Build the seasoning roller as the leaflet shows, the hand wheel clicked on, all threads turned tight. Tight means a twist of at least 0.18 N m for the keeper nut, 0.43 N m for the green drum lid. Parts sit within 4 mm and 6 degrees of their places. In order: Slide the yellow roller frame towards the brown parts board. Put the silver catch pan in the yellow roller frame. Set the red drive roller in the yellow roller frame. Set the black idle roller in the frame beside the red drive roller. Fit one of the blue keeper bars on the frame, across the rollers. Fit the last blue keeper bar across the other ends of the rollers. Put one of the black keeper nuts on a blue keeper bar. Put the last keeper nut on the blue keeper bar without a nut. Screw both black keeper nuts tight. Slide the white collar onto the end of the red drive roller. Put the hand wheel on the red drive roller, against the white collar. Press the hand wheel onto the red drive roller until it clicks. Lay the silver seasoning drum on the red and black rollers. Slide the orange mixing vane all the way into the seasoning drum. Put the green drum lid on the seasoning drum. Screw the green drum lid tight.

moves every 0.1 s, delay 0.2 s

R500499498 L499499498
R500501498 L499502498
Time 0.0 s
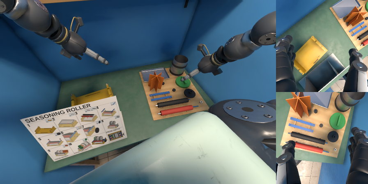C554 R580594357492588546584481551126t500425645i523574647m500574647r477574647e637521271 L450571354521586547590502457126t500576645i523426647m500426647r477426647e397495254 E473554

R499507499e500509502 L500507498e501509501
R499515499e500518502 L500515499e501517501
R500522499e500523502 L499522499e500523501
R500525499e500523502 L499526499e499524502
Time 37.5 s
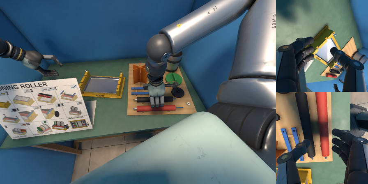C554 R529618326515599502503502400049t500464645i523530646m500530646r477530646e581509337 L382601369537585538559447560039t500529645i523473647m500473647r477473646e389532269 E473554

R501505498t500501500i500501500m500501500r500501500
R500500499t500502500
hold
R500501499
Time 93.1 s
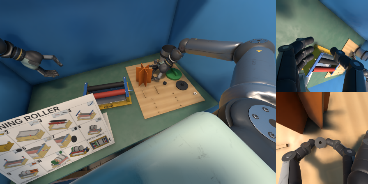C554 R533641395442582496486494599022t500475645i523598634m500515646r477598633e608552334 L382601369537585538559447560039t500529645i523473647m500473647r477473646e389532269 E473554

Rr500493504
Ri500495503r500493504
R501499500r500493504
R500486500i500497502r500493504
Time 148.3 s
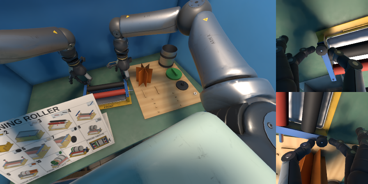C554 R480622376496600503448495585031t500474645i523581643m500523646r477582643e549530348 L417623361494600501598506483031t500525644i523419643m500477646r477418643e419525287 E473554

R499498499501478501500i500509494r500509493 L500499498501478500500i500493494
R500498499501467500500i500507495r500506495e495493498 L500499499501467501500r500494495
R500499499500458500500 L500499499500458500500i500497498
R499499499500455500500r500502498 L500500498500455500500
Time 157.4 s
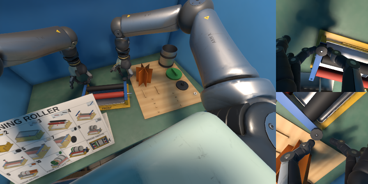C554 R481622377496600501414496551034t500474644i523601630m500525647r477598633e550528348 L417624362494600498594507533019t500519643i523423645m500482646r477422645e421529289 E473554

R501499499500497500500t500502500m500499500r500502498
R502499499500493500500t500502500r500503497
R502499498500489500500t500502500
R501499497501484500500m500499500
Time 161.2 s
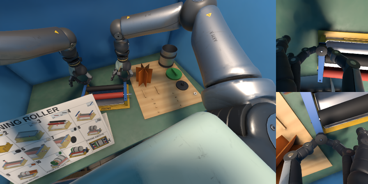C554 R481622371496600500401496511014t500481643i523582643m500513645r477584642e550526347 L417624361493600500599507508019t500519643i523423645m500482646r477422645e419526287 E473554

R498498495500504499500i500496502r500497501 L499499497500508499500
R499498491499511499500t500533479m500456460r500497501 L499499497500515500500
R497498492499515500500t500530481m500466470r500497501 L499499496501518500500
R497498494499516500500t500491505i500506497m500514509r500504498 L499499495500518500500
R498498495500512500500t500494504i500525484m500510508r500524485 L499499494500513500500t500465479
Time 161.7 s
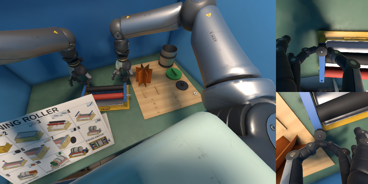C554 R481622372496600501402496519000t500490640i523578645m500497638r477580644e550526347 L417624361494600501600506498019t500519643i523423645m500482646r477422645e419525286 E473554

Rt500497504m500507507
Rt500500502m500502503
Rt500502502
Rt500503501
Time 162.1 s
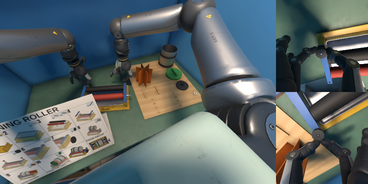C554 R481622372496600501407496535001t500486643i523597634m500505646r477596634e550527347 L417624362494600503598507481016t500517643i523423645m500484645r477422645e418524286 E473554

Rt500504500
Rt500505500
R500499498500500500500t500505500 L500499498500500500500
Rt500505500 L500499498
R499499498t500510495i500499500m500484492r500499501 Lt500466478m500550459
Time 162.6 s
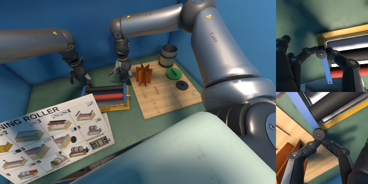C554 R481621372496600501407496535000t500489645i523602629m500505647r477602629e550527347 L417624362494600503598507481015t500517643i523423645m500484645r477422645e418524286 E473554

Rt500524485i500497503m500463474r500495504 Lt500473482m500539467
Rt500535473i500494505m500451453r500494505
Ri500494505m500453453r500494505
Rt500528479i500492506m500458462r500494505 Lm500540465
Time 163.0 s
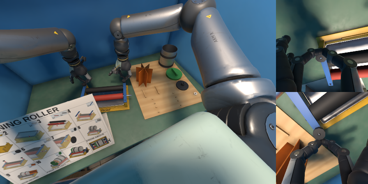C554 R481622372496600501407496535000t500492645i523601630m500504646r477601630e551527347 L418624363494600503598507480000t500507639i523423645m500497640r477422645e419524286 E473554

Rt500522485i500490507m500464471r500494505 Lt500508506i500475484m500493506r500475484
Rt500516489i500490507m500471479r500493505 Lt500506506m500495506
Rt500510493i500492505m500480487r500493504 Lm500497505
Rt500504497i500495503m500489494r500493504 Lt500499502m500501502
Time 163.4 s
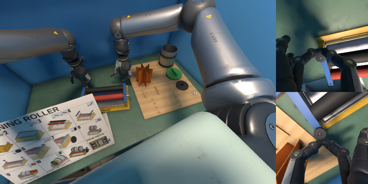C554 R481621372496600501407496535000t500493643i523589640m500504646r477594636e551527347 L418624362494600503598507480000t500508640i523418643m500496642r477418643e419524286 E473554

Rt500502498i500499500m500493496r500498501 Lt500504500m500490501
Rt500491500i500509494m500508500r500507496 Lt500508500m500484500
Rt500480501i500516489m500523502r500513491 Lt500512500m500478500
Rt500477501i500523483m500528502r500514489 Lt500513500
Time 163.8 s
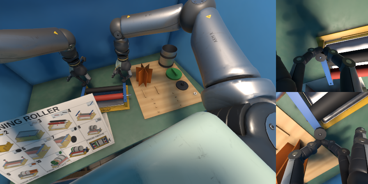C554 R481621372496600501407496535000t500490643i523581645m500503645r477586641e550527348 L418623362494600503598507480001t500512645i523398629m500493646r477398629e419524287 E473554

Rt500483501m500521502 Lt500511500m500491500
Rr500506494 Lm500498500
Rt500497501i500504496m500502500r500504496
Rt500500501i500503497
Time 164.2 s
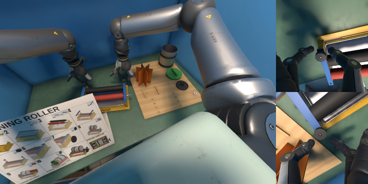C554 R481621372496600501407496535038t500471644i523598633m500527647r477598633e550527348 L418624362494600503598507480034t500525645i523398629m500473646r477398629e419524287 E473554

Rm500499500
Rt500502500i500503498
Rm500498500
Ri500503497r500504496
R500499499500498500500i500501499 L499498499500497500500
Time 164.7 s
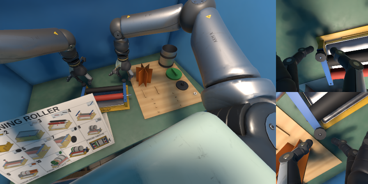C554 R481621372496600501407496535043t500469645i523600631m500529647r477598633e550527348 L418624362494600503598507481038t500529645i523398629m500473646r477398629e419524287 E473554

R501500499501493500500t500501500i500501499 L497497500500492500500
R499501497501487501500t500502500m500499499 L496497499500484500500
R497500494500481501500r500504496 L495498494500475500500
R496499491500477501500 L496499491500470499500
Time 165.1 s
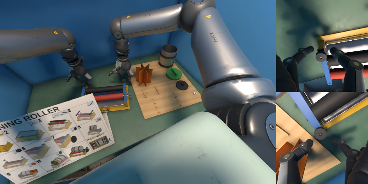C554 R481622372496600501405496531041t500470645i523602629m500528647r477598633e551527348 L417623363494600502599507486038t500529645i523398629m500473646r477398629e419525287 E473554

R496499489501476501500 L497499488499469499500
R498499489501479501500 L499499488499473500500
R500499491500485501500r500504496 L502499490499481500500
R501499493500491500500e498496499 L502499493500489500500
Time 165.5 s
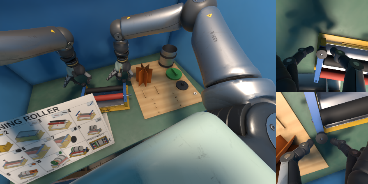C554 R480622370495600500400495503038t500471645i523603629m500527646r477598634e551526347 L415623360494600500597506522038t500529645i523398629m500473646r477398629e417527287 E473554

L501500496500496500500
R499499498500499500500 L500500498
Rr500504497 L500499499500500500500
hold
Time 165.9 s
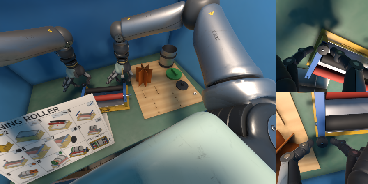C554 R480622367494600500402494483038t500471645i523603629m500527646r477597634e551525347 L416623357495600497589506546038t500529645i523398629m500473646r477398629e415527286 E473554

Rt500503500m500497500r500505495 Lt500496500m500503500
R500499499t500504500m500496500 L501499500t500495500m500505500
Rt500504500m500496500 Lt500495500
Rt500504500m500496500 Lt500495500m500505500
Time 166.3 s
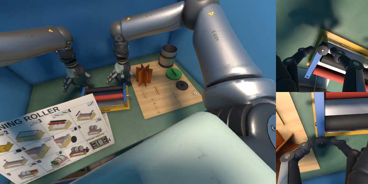C554 R480622367494600499402494483037t500472645i523603629m500527646r477599632e551525347 L416623357495600497589506546037t500528645i523398629m500473646r477398629e415527286 E473554

Rt500504500m500496500 Lt500495500m500505500
Rt500504500m500496500 Lt500495500
Rt500504500m500496500 Lt500495500m500505500
Rt500499500m500496500 Lt500495498m500508497
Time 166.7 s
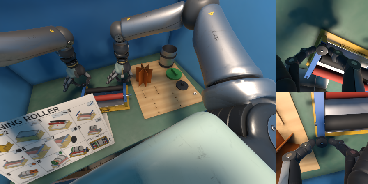C554 R480622367494600499402494483028t500476645i523603629m500522646r477598633e551525347 L416623358495600497589506546026t500523645i523398629m500479646r477398629e416528287 E473554

R500499499500503500500t500499500m500499500 L500499499500503500500t500483493i500503503m500525489r500505504
R500499499500507500500t500511496i500497502m500484494r500503497 L500500499500507500500t500473486i500505504m500539477r500506505
R500499499500510500500t500523491i500494505m500468484r500501500 L500499498500510500500t500470484i500506505m500542473r500506505
R500499498500512500500t500531485i500494505m500458474r500497502 L500499498500511500500i500506505m500542474r500506505
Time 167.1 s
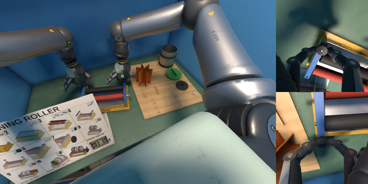C554 R479622367494600499401494485024t500477645i523603629m500519647r477598633e551525347 L416623358495600497589506544021t500520645i523398629m500482646r477398630e416528287 E473554

R500499498501509500500i500494505r500495504 L499499498500509500500t500471485i500506505r500506505
R500499498501505500500t500530485i500494505m500459474r500494505 L499498498500505500500i500507505r500507505
Ri500493505r500493505 Li500507504r500507504
Ri500493504r500495503 Li500507504r500507504
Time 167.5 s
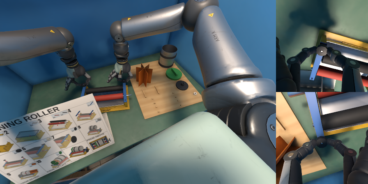C554 R479622367494600501400494499019t500480644i523596634m500517646r477596635e552526347 L416623358494600498595506531019t500519644i523405635m500482646r477406636e416527286 E473554

R500498499500500500500i500493504r500497502 Li500507504r500507504
Ri500493504r500496502 Li500507504r500507504
Ri500493504r500495503 Li500507504r500507503
R500498499500505500500i500493504 L500498498501503500500i500507503r500505502
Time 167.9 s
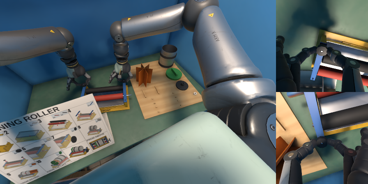C554 R480622367494600501400494500019t500480644i523588640m500517646r477589640e552526347 L416623358494600498595506530019t500519644i523413640m500482646r477414641e416527286 E473554

R500498499500511500500i500494503r500496502 L500498498501507500500r500504502
R499498498500515500500 L500498498500510500500
R499498498500517500500 L500498498500510500500
R500498499500514500500i500498501r500497501 L499499498500508500500
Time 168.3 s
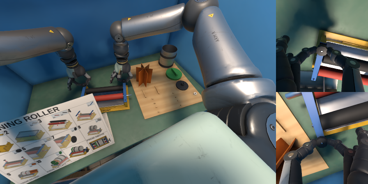C554 R480622367494600501400494507019t500480644i523581644m500517646r477584643e552526348 L416623358494600499596506527019t500519644i523422645m500482646r477421644e416526286 E473554

hold
Rr500497501
hold
R499498498500502500500
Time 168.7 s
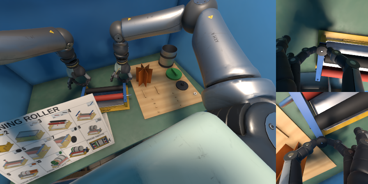C554 R480622367494600502403494523019t500480644i523578645m500517646r477580644e552528348 L416623358494600499598506518019t500519644i523423645m500482646r477422645e416525286 E473554

hold
hold
R500498498500508500500
R500498499500515500500e497501500
R500499499500517500500
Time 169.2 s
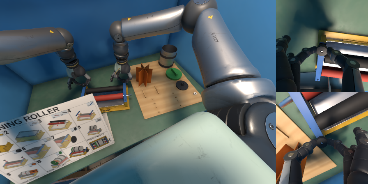C554 R479622367494600502403494524019t500480644i523577645m500517646r477579645e552528348 L416623358494600499598506518019t500519644i523423645m500482646r477422645e416525286 E473554

R500498499501516500500
R500498499501511500500
R499499499500505500500
hold
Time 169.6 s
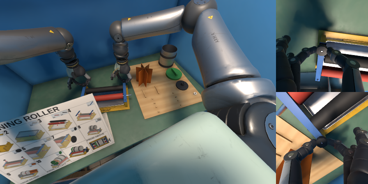C554 R479622367494600503410493544019t500480644i523577645m500517646r477579645e552528348 L416623358494600499598506518019t500519644i523423645m500482646r477422645e416525286 E473554

hold
R499498498500508500500
R499498498500515500500
R499499498500518500500
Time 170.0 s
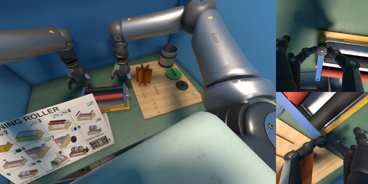C554 R479622367494600503412493546019t500480644i523577645m500517646r477579645e552528348 L416623358494600499598506518019t500519644i523423645m500482646r477422645e416525286 E473554

R500499499500517500500e495497499
R500498499500511500500
hold
R499499499500503500500
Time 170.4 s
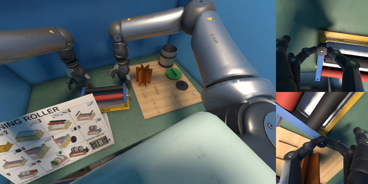C554 R479622367495600504423494564020t500480644i523577645m500518646r477579645e552528348 L416623358494600499598506518019t500519644i523423645m500482646r477422645e416525286 E473554

hold
hold
Rt500523490m500466482r500499500 Lt500478490m500534482
Rt500508498m500487496 Lt500492498m500513496
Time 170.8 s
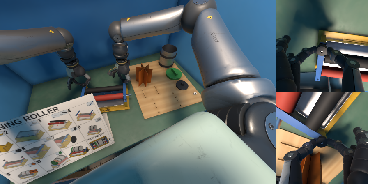C554 R479622367495600504425494566020t500480644i523577645m500518646r477579645e551528348 L416623358494600499598506518019t500519644i523423645m500482646r477422645e416525286 E473554

Rt500499500m500500501r500501500 Lt500501500m500500501
Rm500501500r500501500 L500499498m500499500
Rt500500499 Lt500500499
Rt500500499m500500499 Lt500500499m500500499
R500499498t500499499m500502499 Lt500502499i500498499m500498499r500498499
Rt500494500i500508496m500508500r500508496 Lt500507500i500491495m500493500r500491495
